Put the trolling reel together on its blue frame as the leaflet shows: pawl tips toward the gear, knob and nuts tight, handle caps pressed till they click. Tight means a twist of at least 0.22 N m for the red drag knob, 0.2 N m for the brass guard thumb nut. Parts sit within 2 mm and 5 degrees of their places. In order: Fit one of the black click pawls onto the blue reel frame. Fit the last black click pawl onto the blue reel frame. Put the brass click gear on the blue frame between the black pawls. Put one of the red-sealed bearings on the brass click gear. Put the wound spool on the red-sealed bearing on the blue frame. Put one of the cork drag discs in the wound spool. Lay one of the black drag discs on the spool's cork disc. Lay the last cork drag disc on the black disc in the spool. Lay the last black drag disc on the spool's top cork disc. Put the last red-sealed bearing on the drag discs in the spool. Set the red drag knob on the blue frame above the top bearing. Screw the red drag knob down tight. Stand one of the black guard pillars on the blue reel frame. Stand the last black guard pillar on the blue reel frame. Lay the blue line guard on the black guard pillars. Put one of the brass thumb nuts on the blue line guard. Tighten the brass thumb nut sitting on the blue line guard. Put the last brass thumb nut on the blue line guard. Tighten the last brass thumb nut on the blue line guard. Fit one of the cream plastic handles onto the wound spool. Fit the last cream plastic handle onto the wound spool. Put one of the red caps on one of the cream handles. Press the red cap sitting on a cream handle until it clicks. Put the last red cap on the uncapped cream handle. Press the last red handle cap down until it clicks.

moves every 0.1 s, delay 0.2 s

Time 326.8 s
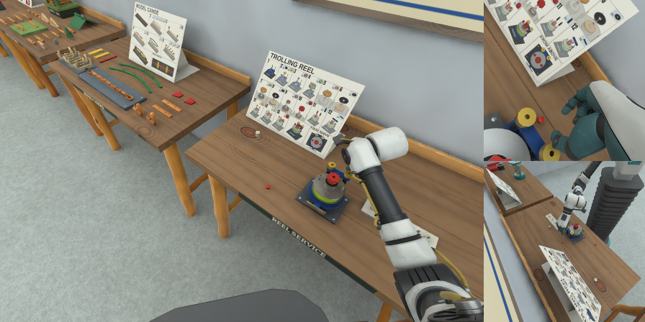C549 R588647372500600500525500597015t516529623i515574625m506544574r490540566l479539559e584618270

R497499487t498491502
R492499489t500491501
R489499492t502491501
R487499496t504492501
R487499501t506495501
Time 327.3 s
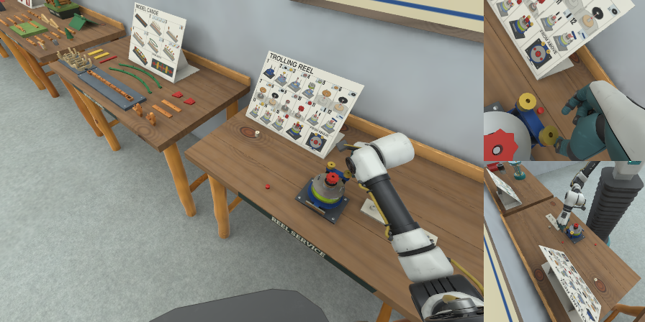C549 R588648367501600500524500597022t509522624i515574625m506544574r490540566l479539559e588617265

R487498506t508498501
R491498510t506502501
R495499513t505505500
R501499512t502507500
R506498510t500509499
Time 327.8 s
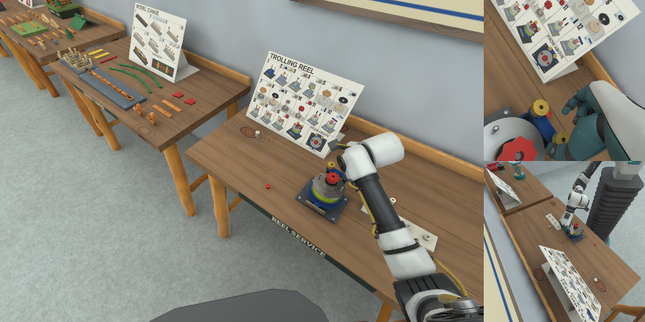C549 R584648370500600500524500597033t518512625i515574625m506544574r490540566l479539559e582621269

R510498507t498510499
R513498504t495510499
R513498498t492508499
R513499493t490504500
R509500488t488499500
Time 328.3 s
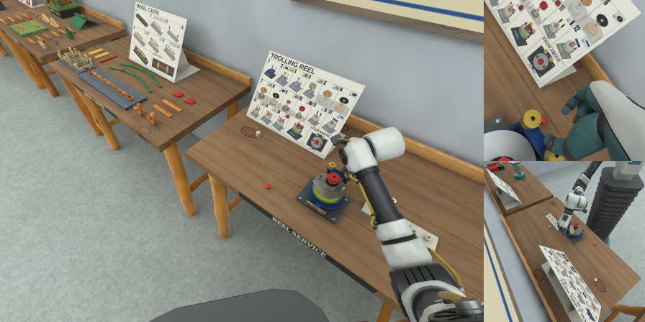C549 R588647373500600500525500597019t523525624i515574625m506544574r490540566l479539559e584619271

R504501485t489494501
R497500485t492490501
R492500487t497489501
R489498492t500491500
R488498496t503494500
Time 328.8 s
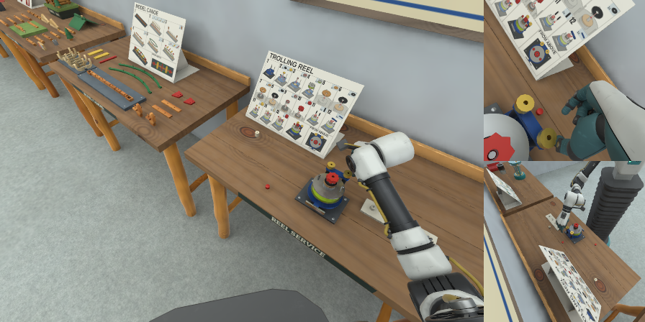C549 R588648368500600500524500597023t509522624i515574625m506544574r490540566l479539559e588618265

Rt505497500
R496499500t505499501
Rt505502501
Rt505504501
Rt504505500
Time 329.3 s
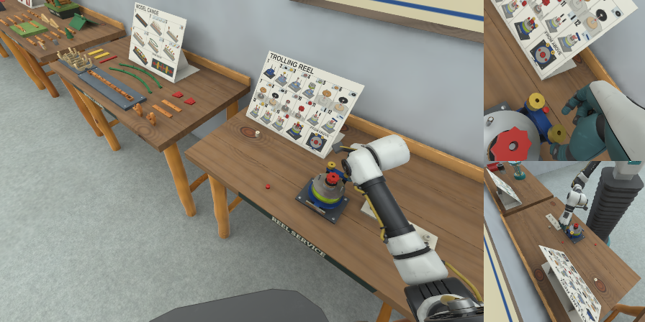C549 R586648367500600500524500597030t513514624i515574625m506544574r490540566l479539559e587619265

Rt503506500
R499498501
R495499504t502507499
R492499507t501508499
R492498510
R495498513t502511499
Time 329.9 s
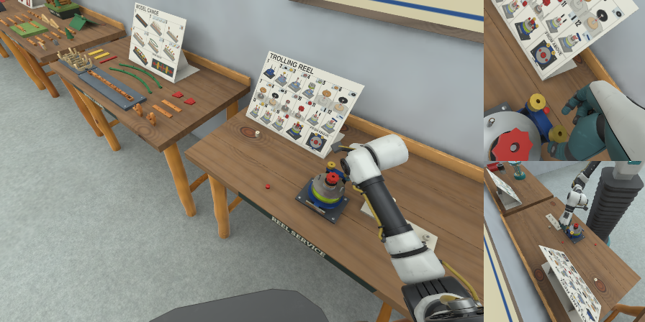C549 R585648368500600500524500597031t515514625i515574625m506544574r490540566l479539559e584620266

R501498514t501512499
R506499512t499514498
R510499508t496512498
R513499503t494507499
R513499497t493502500
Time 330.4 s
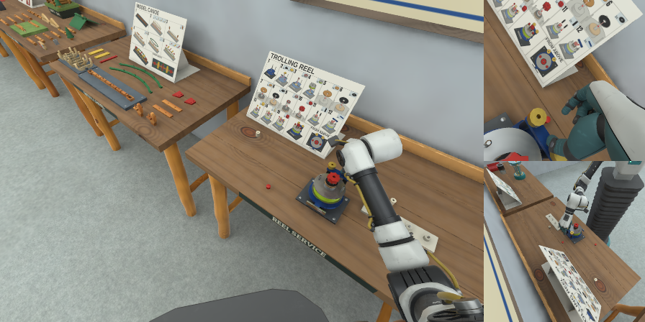C549 R585648372500600500524500597021t521523624i515574625m506544574r490540566l479539559e582620270

R510499492t494498500
R505498489t496495501
R501499487t497492501
R497499487t500491501
R493500489t502489502
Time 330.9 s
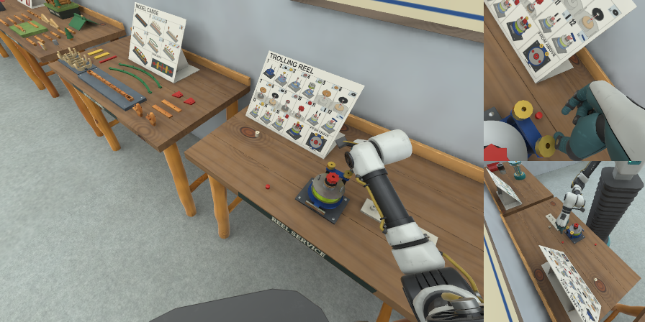C549 R590648370500600500524500597016t511528623i515574625m506544574r490540566l479539559e587617267

R489499492t503489502
R486498496t505492501
R486498501t507495501
R487499506
R492499510t505502500
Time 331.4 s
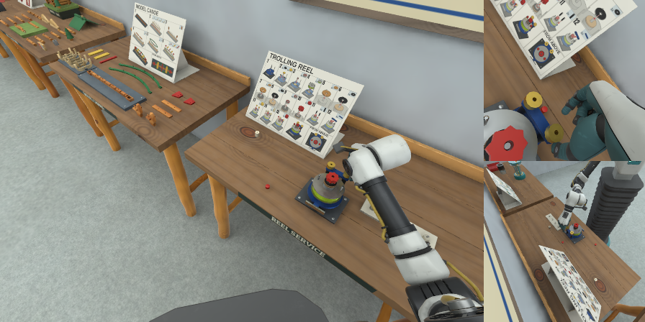C549 R585648367500600500524500597030t513514625i515574625m506544574r490540566l479539559e586619265

R496499512t504505500
R501499512t501507499
R505498510t499509499
R509498507t497510499
R513498503t494510499
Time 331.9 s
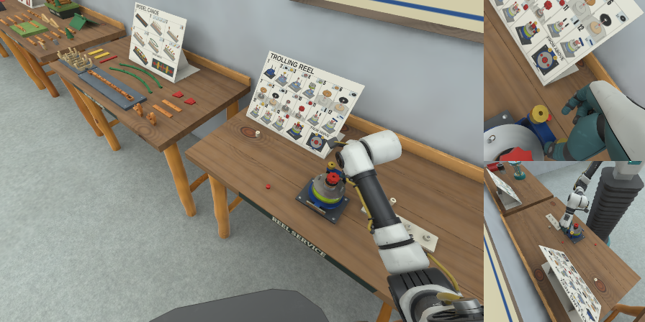C549 R584648372500600500524500597031t522513625i515574625m506544574r490540566l479539559e581620271

R514498498t492508499
R513499493t489504499
R509501488t488498500
R504501485t490494501
R497500485t494491501
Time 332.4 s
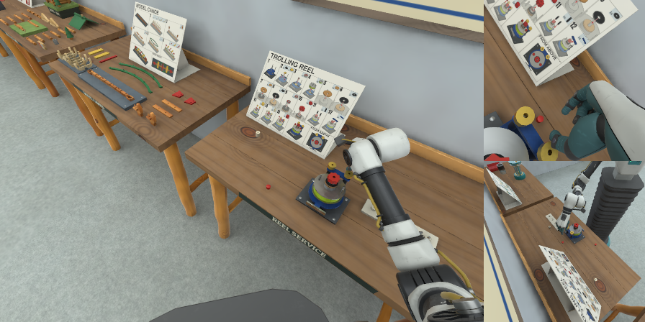C549 R589648372500600500525500597015t518529623i515574625m506544574r490540566l479539559e585618270

R492499487t498490501
R489498492t503494501
R488498495t505496501
R490499492t506499501
R492499487t507501501
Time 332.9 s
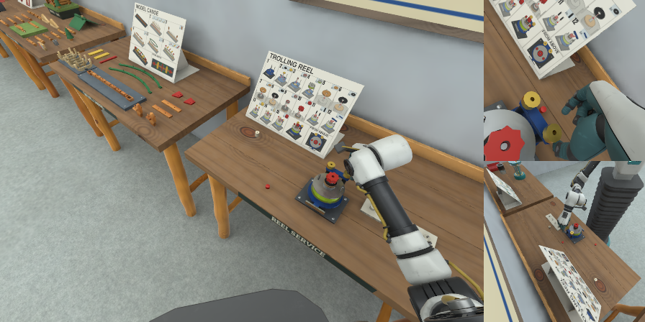C549 R587648367501600500524500597026t509518624i515574625m506544574r490540566l479539559e588618265

R496499489t504502500
Rt501502500
hold
Rt499501500
hold
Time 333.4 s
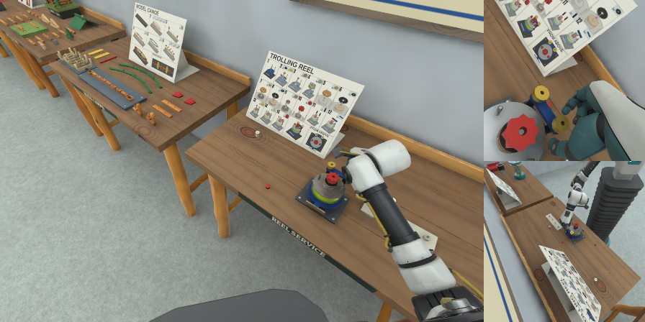C549 R585648363500600500524500597025t516519625i515574625m506544574r490540566l479539559e589619261

Rt499512500i500489500
R499498500
Rt500511500i500488500
R499498500t501507498i501494498m500500499r500500499
Rt502517494i503484494m500500497r500500497l500501498
Rt503527489i504475489l501500497
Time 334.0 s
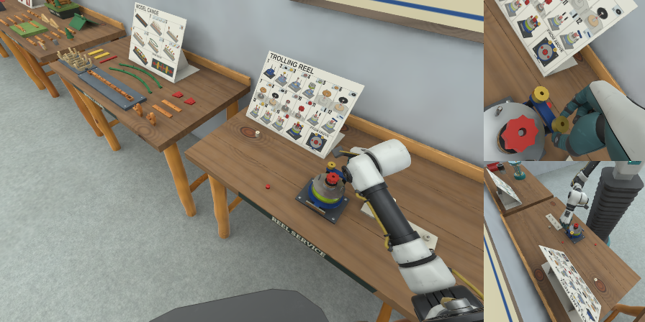C549 R585648363500600500524500597010t515529625i515565626m506544574r490540566l479539559e589619261

R498498500500502500500t503528489i504474489m500500497r500500497l501501497
R498497500500507500500t503528488i505473489m500500497r500500497l501501497
R499497500500512500500m500500497r500500497
R499497500500514500500t504528489m500500497r500500497l500500498
R499497500500513499500t505528489m500500497r500500497l500500498
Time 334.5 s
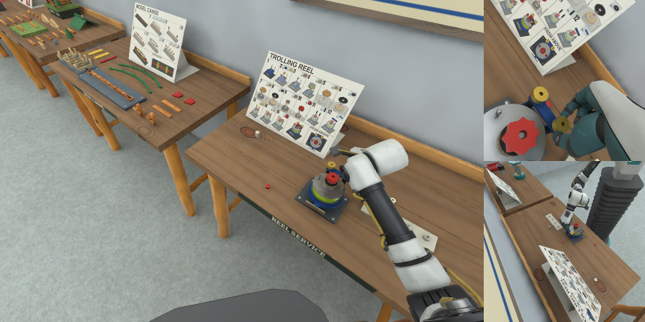C549 R585648363500600500533500595008t514531624i516564625m507544569r490540561l479540555e585620262

R499498500500513499500
R499498500500513500500m500500497r500501498l500501498
R499497500500513500500
R499497500500513500500
R499498500500513500500t506529489i503474489m500501498r499501499l500501499
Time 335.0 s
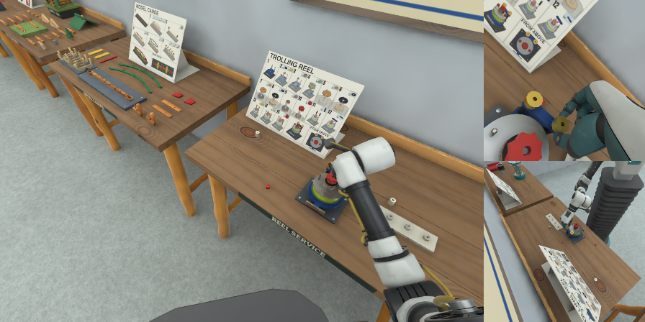C549 R585648363500600500554500584008t513530624i517563625m507544565r491540558l479541552e577624265

R498498500500513500500
R498497500500513500500
R498498501500513500500t507528488r500501499
R498498501500513499500t509528488i499474488
R498497501500513499500
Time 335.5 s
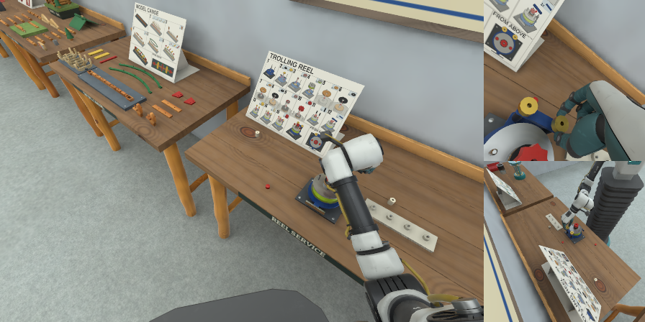C549 R585648363500600500570500571008t512531624i522563625m507545563r490541557l478542551e571626268

R499497500500513500500
R500497500500513500500i505475490r500501499
R499497500500513500500
R499497500500513500500
R499498500500513500500
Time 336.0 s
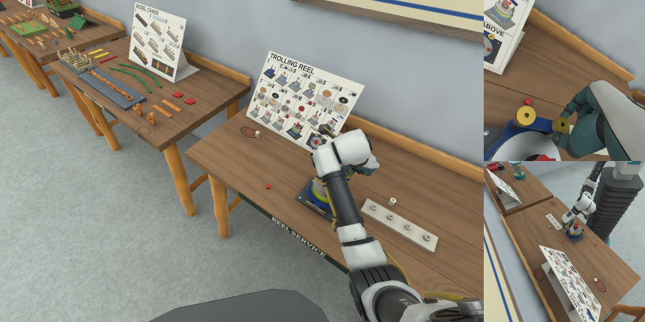C549 R585648363500600500586500551009t514530624i515563625m507545563r490543556l478542551e564626274

R499497500500512500500
R499497500500508500500
R500497500500505500500
R500498500500505500500t509529488
R499498500500505500500
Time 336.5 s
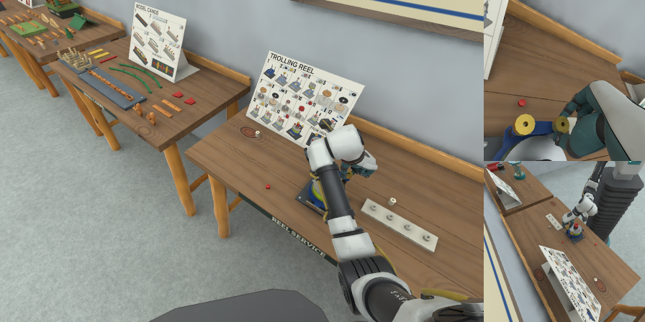C549 R585648363500600500593500536009t514530624i516563625m507545563r490543556l478542551e560625277

R499497500500505500500
R500497500500504500500
R500498500500504500500
R499497500500505500500
R499497500500505500500
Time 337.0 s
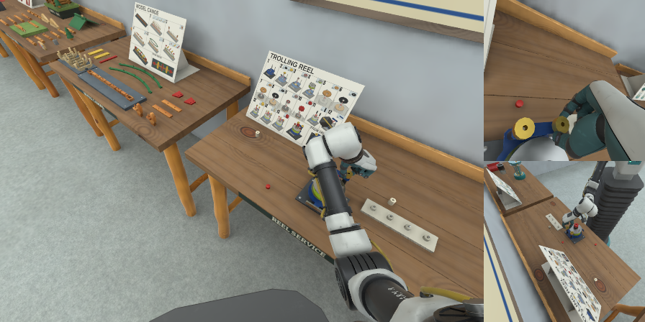C549 R585648363500600499595500530009t514530624i516563625m507545563r490543556l478542551e559625279

R500498500500505500500
R500497500500504500500
R499497500500504499500
R500498500500505499500
R500497500501505500500
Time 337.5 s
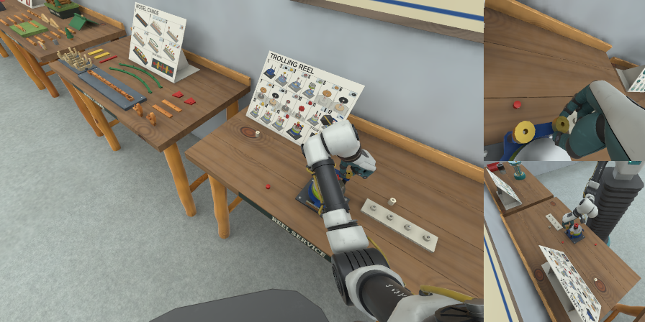C549 R585648363500600499597500522009t514530624i516563625m507545563r490543556l478542551e558624281

R500497500501505500500
R500498500500505500500
R500498500500505500500
R500497500500504500500
R500497500500504500500t510529488
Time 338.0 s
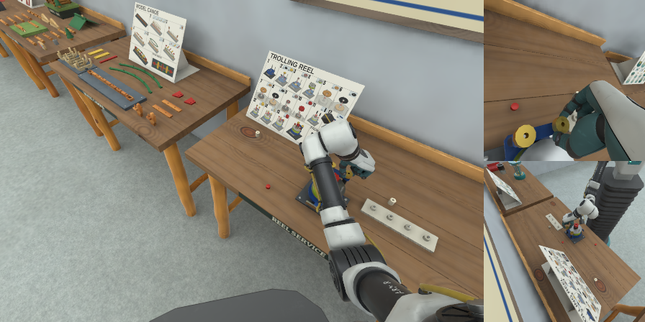C549 R585648363500600500599500513009t514530624i516563625m507545563r490543556l478542551e556624283

R500497500500505500500
R500497500500505500500
R500498500500505500500
R500498500500505500500
R500497500500505500500
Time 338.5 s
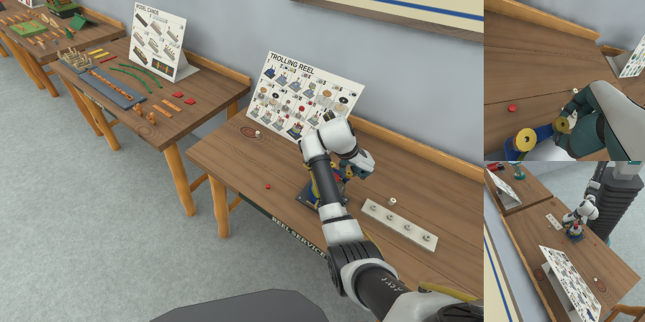C549 R585648363500600499600500506009t514530624i516563625m507545563r490543556l478542551e555623284

R500497500500505500500
R500497500501505500500
R500497500501505500500t512529488
R500497500500505500500
R500498500500505500500
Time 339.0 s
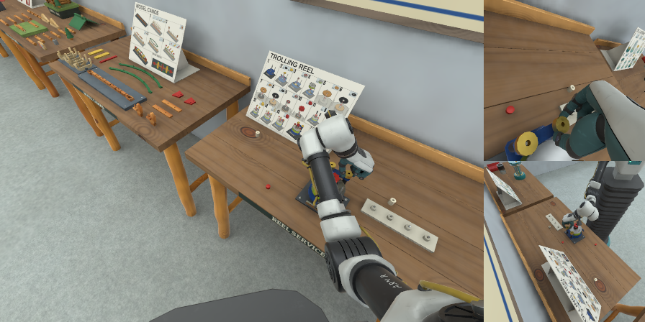C549 R585648363500600500600500498009t514530624i516563625m507545563r490543556l478542551e555622286

hold
R500497500500502500500
R499498499500499500500
hold
hold
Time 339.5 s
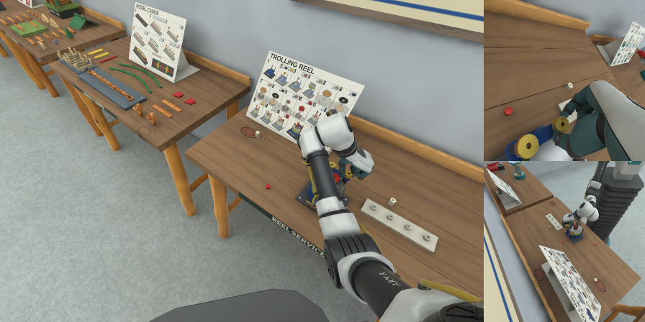C549 R585648363500600499600500495009t514530624i516564625m507545563r490543556l478542551e554621287

hold
R499498500500501500500
Rt506515496i501487496
Rt501500500i500499500
Rt500498500i500502500
Rt501496500i501504500
Rt501496500i500504500
hold
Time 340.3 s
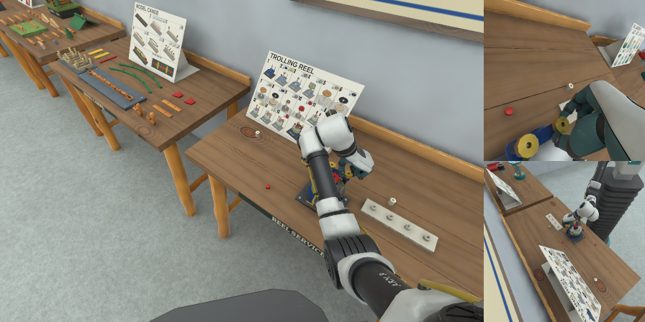C549 R585648363500600500600500495013t514528624i516566625m507545563r490543556l478542551e554621287

Rt500497500i499501500m500499505r500499502l500499501
Rm500498507r500498506l501498505
R500498499500490500500t500499500m500498507r500499504l500498504
R500498499500472500500m500500506r500499507l501498504
R500498498500458500500m500501504l501498503
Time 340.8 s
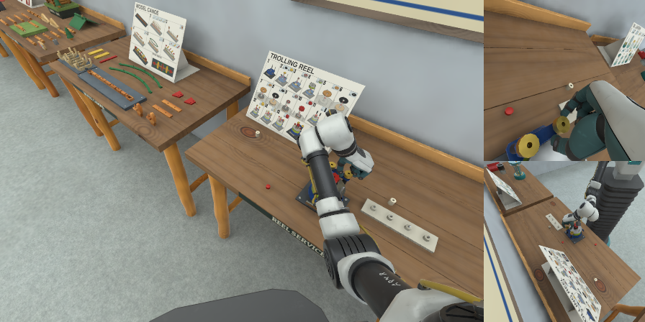C549 R585648363500600499600500496018t515523624i516569625m507543568r490541560l479540554e555622286

R499498498501452500500i499501500m500500502
R500498498501451500500m499500502r500500502l500500502
R499498499501451500500
R499497500501452500500
R499497500500452501500l500501501
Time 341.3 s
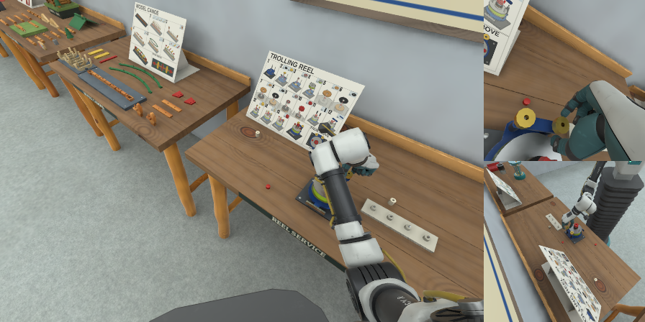C549 R585648363500600499576500565018t515523624i515570625m506543574r490540566l479538558e571626269

R499498499500462501500
R498498499501480501500
R498498500501494501500
hold
hold
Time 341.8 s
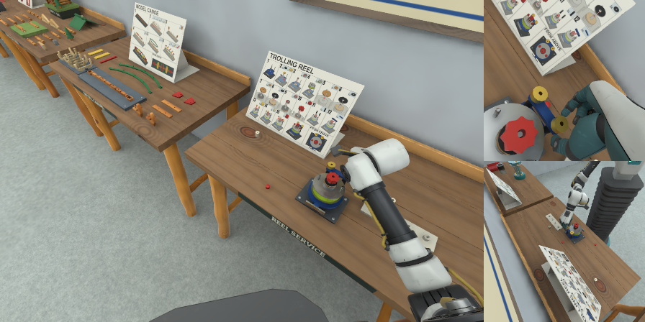C549 R585648363500600500526500597018t515523624i515570625m506543574r490540566l479539560e587619262

Rt500506500i500494500
Rt501503500i501497500
R499500499t501512497i502488497m500500498r500500498l500500498
Rt500504500i500495500m500501500r499500500l501500500
Rt500502500i500497500
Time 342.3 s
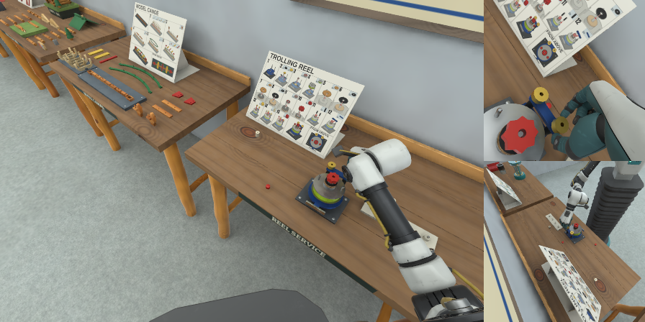C549 R585648363500600500525500597013t515527624i516566625m506543574r490540566l479539559e589619261

Rt501513497i502487496m500500499r500500499l500500499
Rt503524491i504476490m500500497r500500497l500500497
Rt503527489i504473488
Rt502528489i504473488m500500497r500500497l501501497
Rt502527490i501472488m500500497r500500497
Rt503527490m500500497l501501498
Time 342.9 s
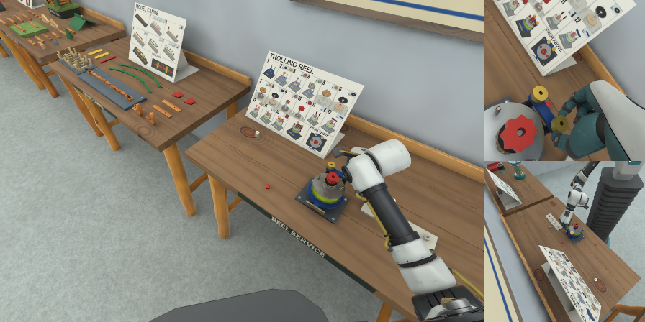C549 R585648363500600500525500597008t515531623i524562625m506544570r490540562l479539556e588619261

Rt505527490i499474489m500500497r500501497l500500498
R502498499500501499500
R502498499500505499500t506527489m500500497r500501497l500500498
R501498499500510500500
R501498499499513500500m500500497r500501498l500501498
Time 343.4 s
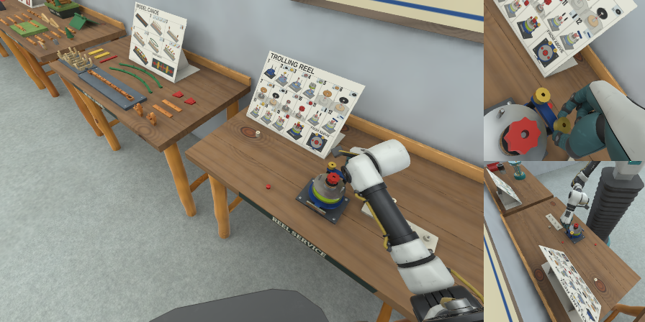C549 R585648363500600500527500596007t515531624i520562625m506544566r490541558l479540553e588620261

R502498499499514499500
R502498499500514499500m500501499r500501499l500501499
R502498499500514499500
R502498499500514499500t507526489r499501499
R503498498500513499500
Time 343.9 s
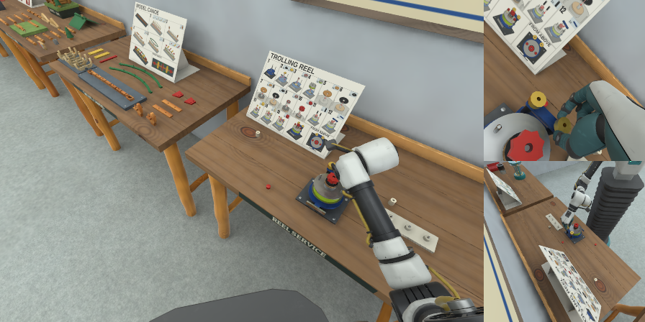C549 R584648363499600500548500588007t513531623i520561625m506545563r490542556l478542551e580623264

R503498498500510499500t510527489
R503498498499507499500
R503498498499506499500
R503498498500506499500
R503498497500506499500
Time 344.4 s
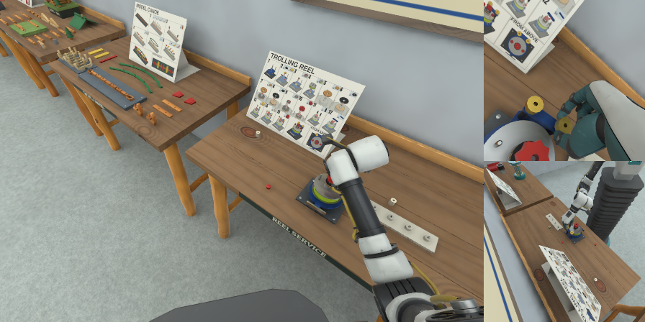C549 R584648363499600500560500580007t513531623i520560625m506545563r489543556l478542551e576625266

R503498497500506499500t511528489
R500498499500499500500
hold
Rt513527488
hold
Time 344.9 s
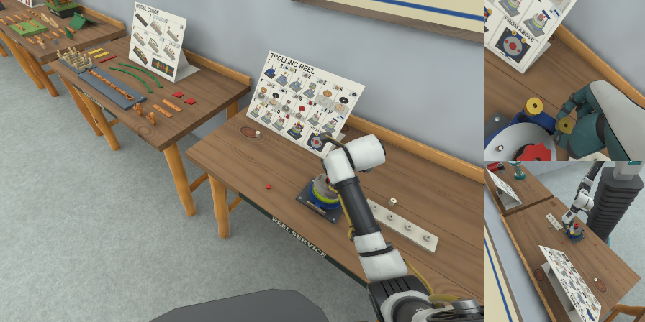C549 R584648363499600501562500578006t514531623i520560625m506545563r489543556l478542551e574625267

hold
R501498497499508499500t501519492i501476488
R499498494499514499500t492506499i501479490
R499497493499512499500i502480491
Rt493503500i503483493
